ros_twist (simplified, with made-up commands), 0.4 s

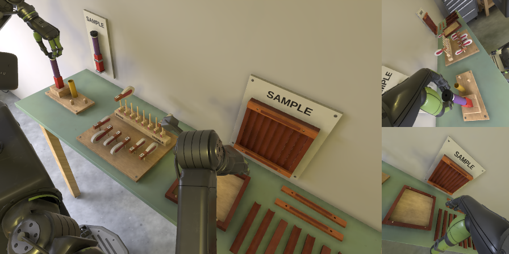R 402 -334 258, 0 -1 -100, 100 0 0, 96, tips 15 -12 123, 21 106 124, 4 106 125, -13 107 122, -28 104 102. L 330 534 208, 0 0 -100, -50 87 0, 25, tips 15 -26 124, 23 -65 125, 7 -66 125, -10 -43 56, -22 -42 51. Base. Camera 83 -521 772, 53 48 -70, 74 -67 9

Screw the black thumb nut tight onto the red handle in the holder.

right_twist: {linear: {x: 0.001, y: 0.001, z: 0.000}, angular: {x: 0.00, y: 0.00, z: 0.00}}
right_gripper: {position: 0.096}
right_thumb: {thumb_x: 0.000, thumb_y: 0.000, thumb_z: 0.000}
right_index: {index_x: 0.000, index_y: 0.000, index_z: 0.000}
right_middle: {middle_x: 0.000, middle_y: 0.000, middle_z: 0.000}
right_ring: {ring_x: 0.000, ring_y: 0.000, ring_z: 0.000}
right_little: {little_x: 0.000, little_y: 0.000, little_z: 0.000}
left_twist: {linear: {x: -0.001, y: 0.000, z: -0.002}, angular: {x: 0.00, y: 0.00, z: 0.57}}
left_gripper: {position: 0.038}
left_thumb: {thumb_x: 0.000, thumb_y: 0.036, thumb_z: 0.003}
left_index: {index_x: 0.003, index_y: -0.032, index_z: 0.003}
left_middle: {middle_x: 0.000, middle_y: -0.030, middle_z: 0.004}
left_ring: {ring_x: 0.000, ring_y: -0.001, ring_z: 0.003}
left_little: {little_x: -0.001, little_y: -0.001, little_z: 0.003}
cmd_vel: {linear: {x: 0.000, y: 0.000}, angular: {z: 0.000}}
